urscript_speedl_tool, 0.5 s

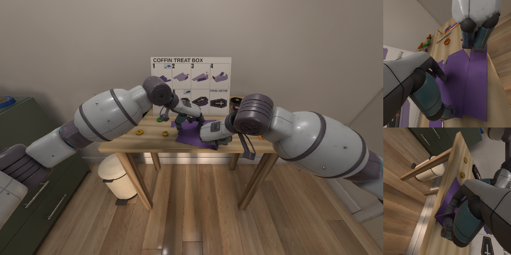R 99 419 405, 24 86 44, -95 12 29, 0, tips 24 43 133, 29 61 134, 9 56 79. L -7 425 509, -2 98 20, -95 5 -32, 44, tips 17 -14 151, 21 -103 153, 8 -54 93. Base. Head 0 40. Camera 445, 0 64 77, 100 0 0

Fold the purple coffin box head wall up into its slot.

speedl(in_tool([-0.079, -0.002, -0.008, -0.07, 0.38, -0.17]), a=5) # right
rq_move(254) # right
set_thumb([0.000, 0.001, -0.002]) # right
set_index([0.000, 0.000, 0.000]) # right
set_middle([0.000, 0.000, 0.000]) # right
speedl(in_tool([0.000, 0.000, 0.000, 0.00, 0.00, 0.00]), a=5) # left
rq_move(195) # left
set_thumb([0.000, 0.000, 0.000]) # left
set_index([0.000, 0.000, 0.000]) # left
set_middle([0.000, 0.000, 0.000]) # left
set_base([0.000, 0.000, 0.000])
set_head([0.00, 0.00])
